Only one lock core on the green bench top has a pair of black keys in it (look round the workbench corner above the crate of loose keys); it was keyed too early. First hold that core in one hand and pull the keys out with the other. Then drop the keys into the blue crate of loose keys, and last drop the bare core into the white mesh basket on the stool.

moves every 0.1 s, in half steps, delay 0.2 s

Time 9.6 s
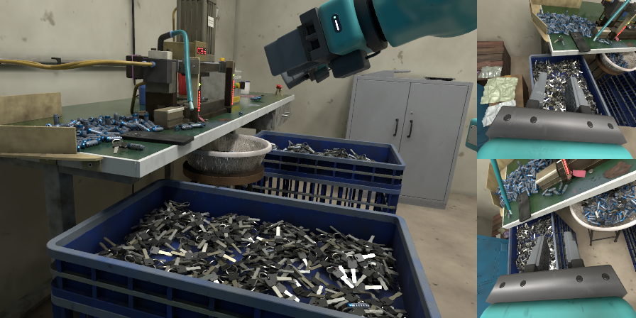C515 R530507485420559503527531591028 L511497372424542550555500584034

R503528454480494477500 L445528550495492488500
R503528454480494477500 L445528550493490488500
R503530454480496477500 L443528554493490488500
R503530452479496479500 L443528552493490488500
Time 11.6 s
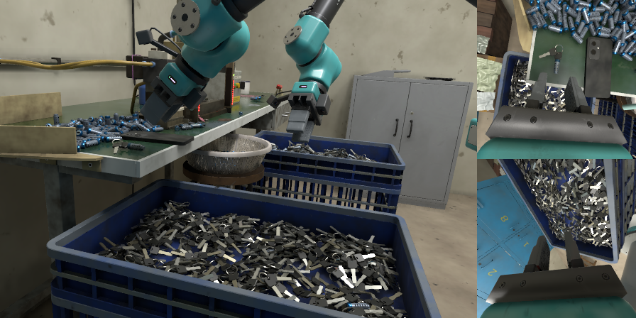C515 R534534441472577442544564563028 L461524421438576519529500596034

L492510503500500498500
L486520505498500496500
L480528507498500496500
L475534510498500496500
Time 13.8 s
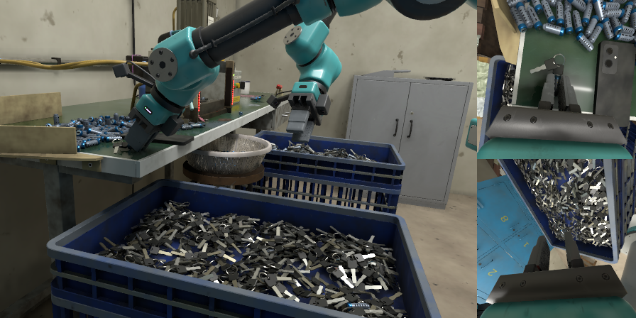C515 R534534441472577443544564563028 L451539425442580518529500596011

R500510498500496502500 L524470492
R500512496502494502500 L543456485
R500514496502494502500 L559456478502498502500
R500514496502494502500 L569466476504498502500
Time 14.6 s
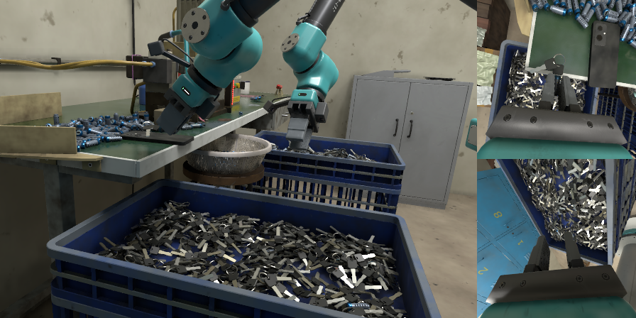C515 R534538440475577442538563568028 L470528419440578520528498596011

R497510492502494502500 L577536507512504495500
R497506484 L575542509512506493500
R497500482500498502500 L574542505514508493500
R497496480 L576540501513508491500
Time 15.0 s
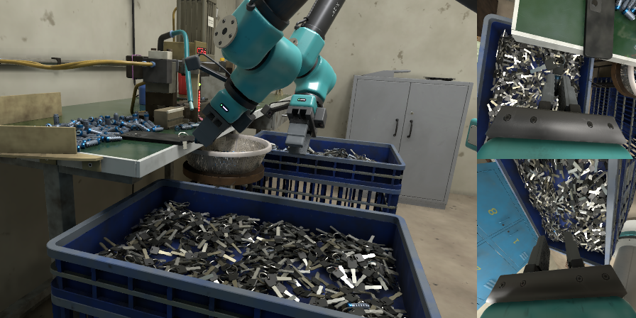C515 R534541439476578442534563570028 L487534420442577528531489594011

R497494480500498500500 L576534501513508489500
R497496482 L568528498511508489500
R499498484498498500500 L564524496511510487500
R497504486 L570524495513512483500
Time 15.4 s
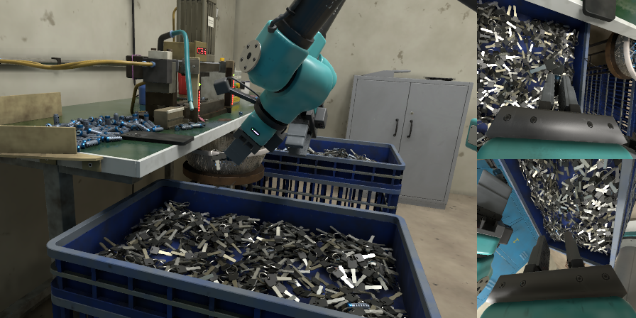C515 R533540434476578442533563570028 L503542420449577539535477591011

R495510486 L578524493513514479500
R495514486 L583524489513514477500
R495514486 L579520489511514477500
R495514488 L572516491511514477500
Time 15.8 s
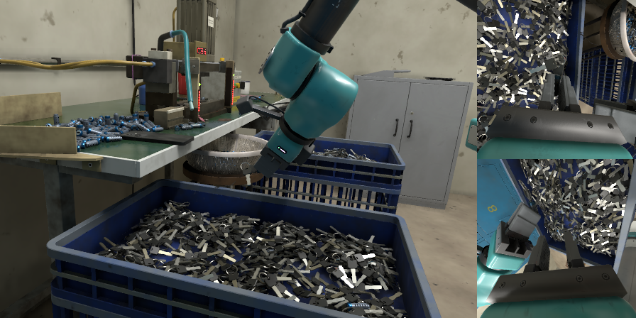C515 R532542431477577441533563570028 L518547419463578550539464585011

R495514488 L561514490509512479500
R497512490 L550512491507510484500
R498508494 L540508493505508488500
R498504496 L524504496501506492500
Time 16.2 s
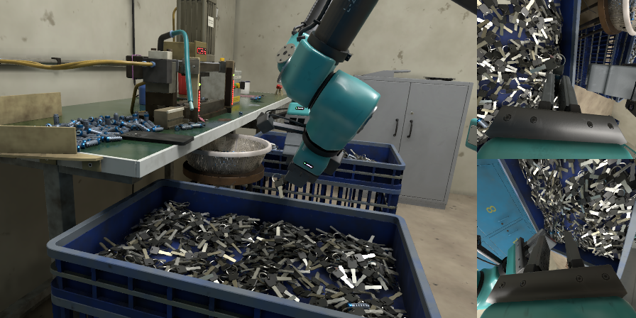C515 R531545429477577441533563570028 L533550417480578559540452578011

R500502498
hold
hold
R498506494
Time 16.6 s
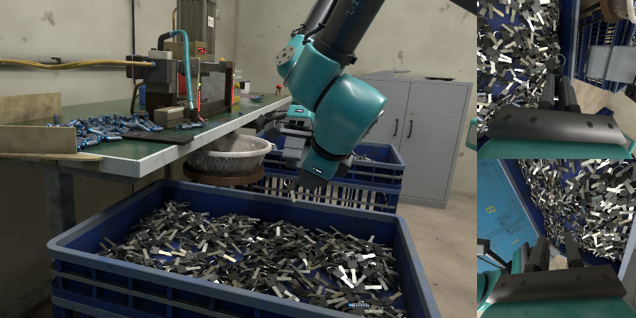C515 R531546428477577441533564570028 L537551416486578561540448576011

R493514488
R491522485
R491526483
R493524480
R493522482
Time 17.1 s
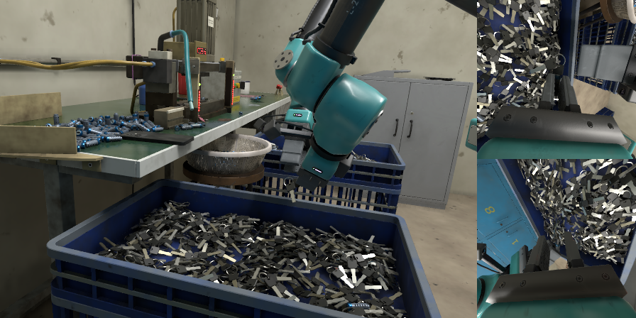C515 R530548426477577441533563570028 L537551416486578561540449576011

R495516488
R497512492
hold
R498502498
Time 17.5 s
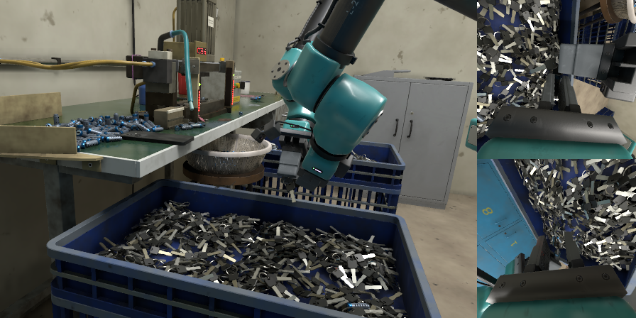C515 R529553422477577441533563570028 L537551416486578561540449576011

hold
R500500500
R500500500500500500472
hold
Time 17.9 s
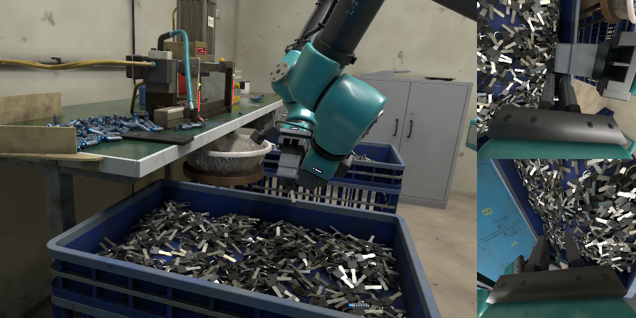C515 R528554421477577441533564570028 L537551416486578561540449576011

R500500500
hold
hold
hold
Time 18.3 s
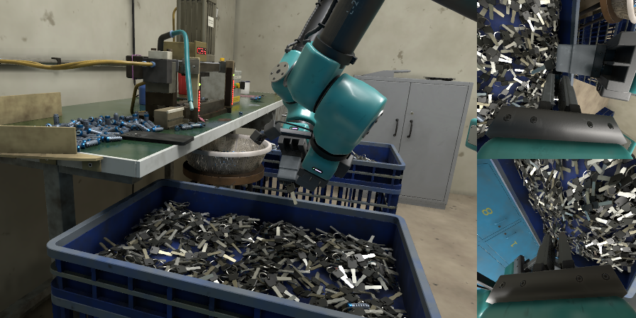C515 R528554421477577441533564570007 L537551416486578561540449576011

R500500502
R494500504
R489502509
R481504513
R473506518
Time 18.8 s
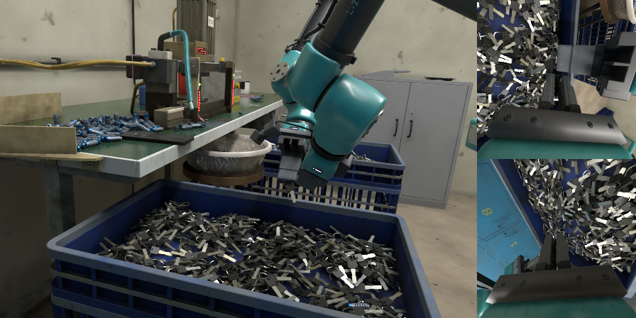C515 R528554422477577441533564570005 L537551416486578561540449576011

R467506522
R467508524
R471508522504496506500
R479510519509490511500
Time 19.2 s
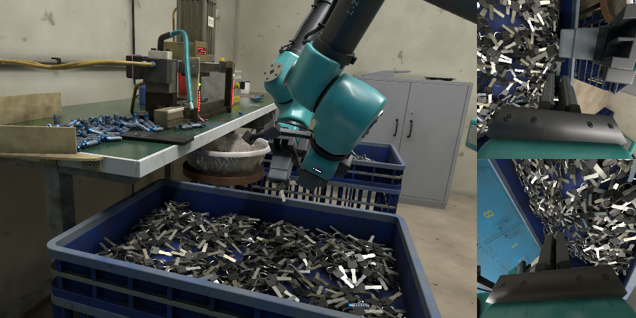C515 R523555425477577441532564570005 L537551416486578561540449576011

R479512521513484515500
R479514521515480517500
R481514517517478517500
R485514513517478517500
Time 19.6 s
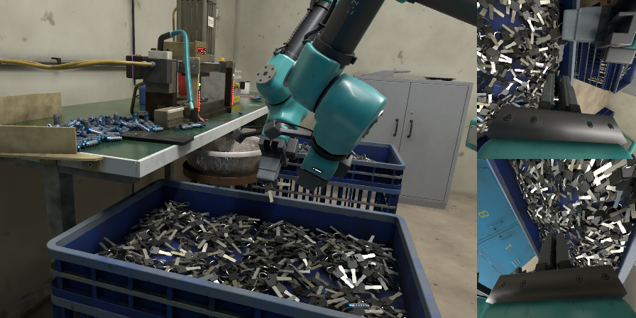C515 R517557430476579443523561576005 L537551416486578561540449576011

R490514505517478517500
R494512496517480519500
R497512490517482517500
R499512486515484515500
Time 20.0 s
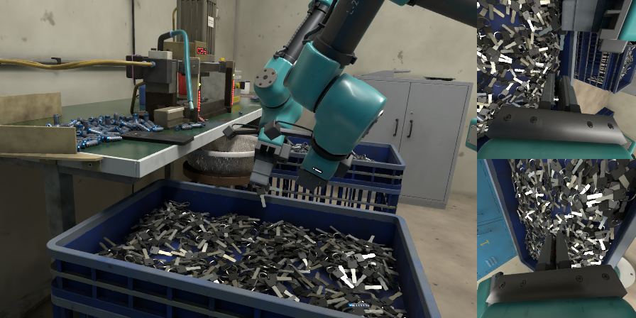C515 R514561433474583450499552586005 L537551416486578561540449576011

R499510484513486513500
R499508486509490511500
R501504490504494506500
hold
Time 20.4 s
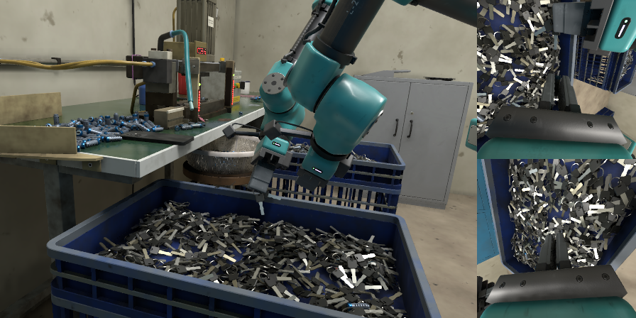C515 R513563430471584455485542589005 L537551416486578561540449576011

hold
hold
R500500500500502500527
hold
hold
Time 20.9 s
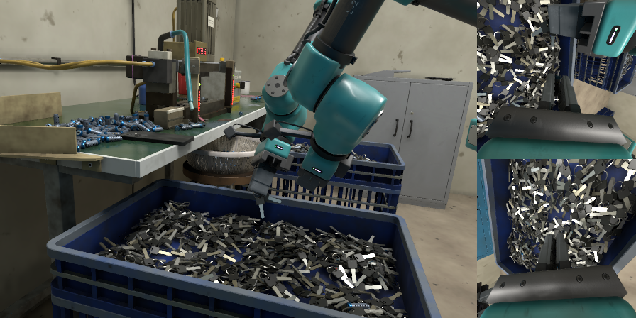C515 R514563429470584456481540590005 L537551416486578561540449576011

hold
hold
hold
R503496512 L490502505500500504500
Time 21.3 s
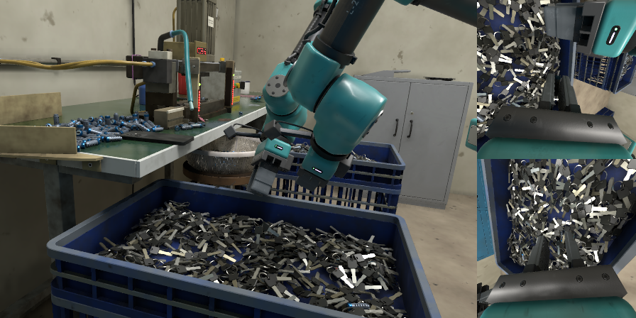C515 R513563429469584456482540590032 L537551416486578561540449576011

R510490531498504496500 L473506512497500510500
R517484551496508494500 L453510523495502518500
R526480564495510492500 L440512536492502525500
R535476572495512492500 L435512548490504529500
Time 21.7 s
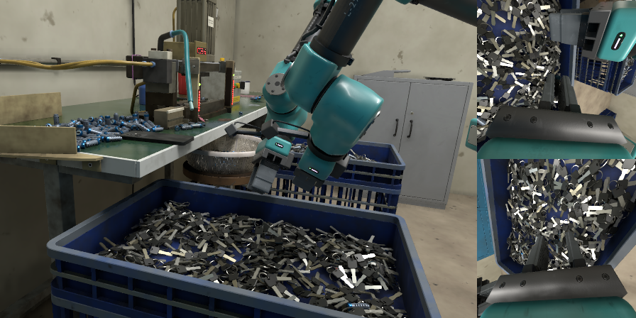C515 R515562433470584456484541590032 L533552418482578559543452576011

R541476572495514492500 L438510560490506529500
R548476567493516490500 L442506570490506527500
R554476561491520489500 L451504577489508523500
R560478558491522489500 L457502583487510521500
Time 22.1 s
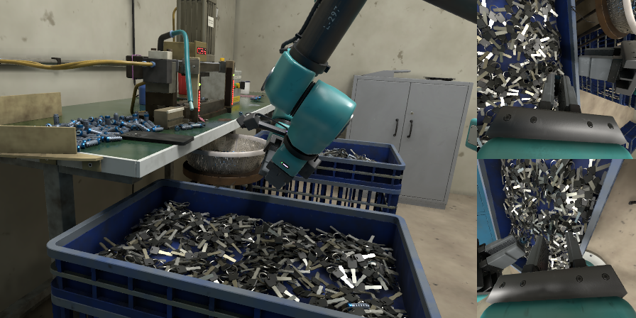C515 R523557448470585456496545589032 L520554429469578555554468577011

R564478554493522488500 L461500585487510521500
R565478552493522488500 L464496587487510523500
R565478552491522489500 L465496584485510521500
R565480552491522489500 L465498584483510521500
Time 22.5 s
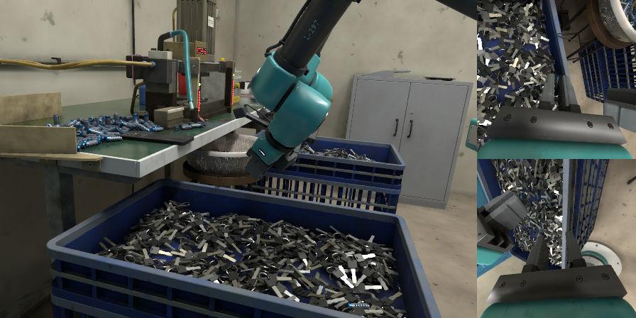C515 R534552459470584456512549586032 L512555445461577551563482576011

R565480552491524489500 L465496586481510519500
R565480550491524489500 L467496584481510517500
R565480552489522489500 L471494586481512513500
R565480550489522489500 L474492586481512511500
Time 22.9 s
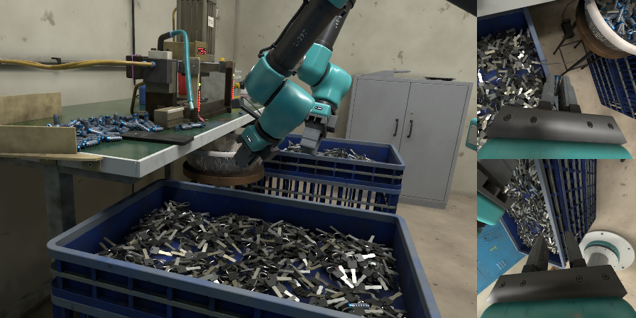C515 R549547471469584456531553579032 L505555463453576544570502572011

R565480550491524489500 L480486591483514511500
R565480550491524491500 L492482591485516509500
R567480550491524491500 L500478588486516507500
R565482548492524493500 L510482588486516507500
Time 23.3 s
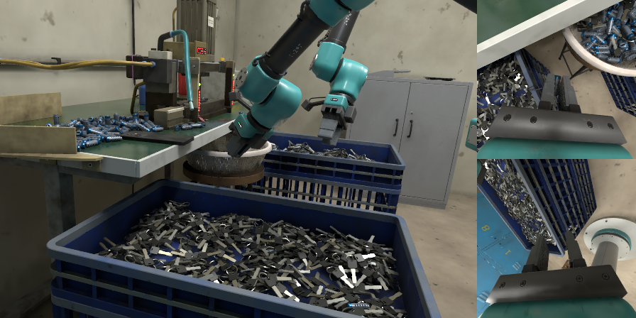C515 R565542483468584456551555567032 L499553484449578537576520562011

R561482544491522493500 L518494587488518505500
R552486537493520492500 L526508587488520501500
R542488529496516494500 L528518584490520499500
R529492520498510496500 L527520580492522499500
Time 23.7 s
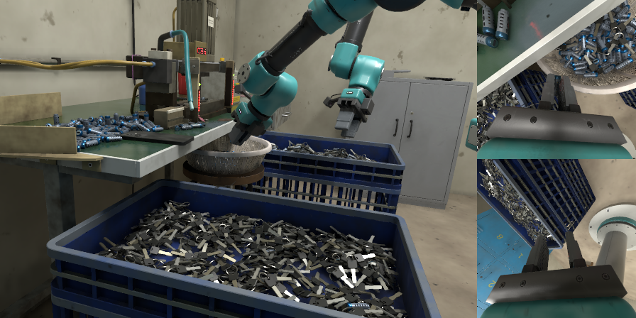C515 R577538492465583457563555555032 L501550501451579536581528551011

L525518575492522499500
L520512563494520498500
L515508547496516498500
R500500500 L508504528500510500500
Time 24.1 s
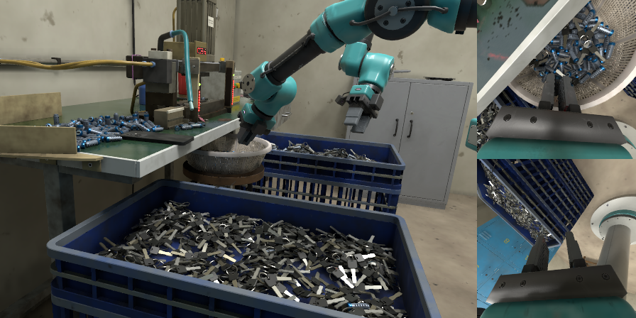C515 R583536497464583458569554548032 L507554518457583537589530535011

L503502512500504500500
hold
hold
hold
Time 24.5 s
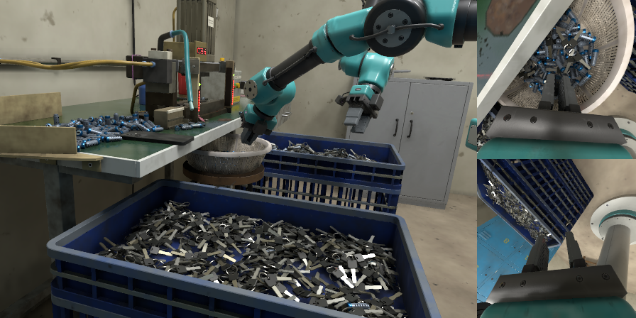C515 R583536497464583458569554548032 L509555525461584539591530527011

L500500498500500500525
hold
L500500500
hold
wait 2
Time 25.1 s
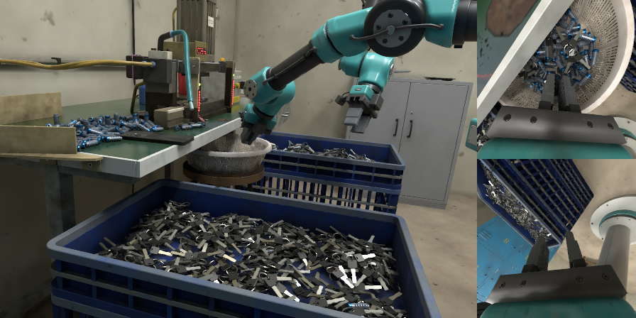C515 R583536497464583458569554548032 L509555525461584539591530527011

hold
hold
hold
hold
